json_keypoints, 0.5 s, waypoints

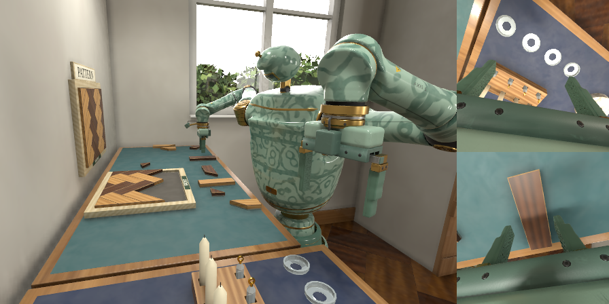R 168 -544 64, 1 -1 -100, -36 -93 0, 63. L 481 456 214, -1 0 -100, 0 100 0, 110. Base. Camera 864 679 378, -57 -79 -23, -82 58 3
{"right": {"points": [167.3, -543.6, 183.6, 183.2, -505.3, 63.5, 153.1, -583.1, 63.7]}, "left": {"points": [482.7, 455.5, 333.8, 481.2, 520.9, 214.0, 481.6, 390.9, 213.6]}, "base": [0.0, 0.0, 0.000]}

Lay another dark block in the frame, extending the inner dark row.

{"right": {"points": [165.7, -543.4, 145.0, 181.1, -506.0, 24.5, 150.9, -583.8, 25.4]}, "left": {"points": [483.4, 455.3, 333.5, 481.8, 520.7, 213.8, 482.2, 390.7, 213.2]}, "base": [-0.1, 0.1, 0.000]}
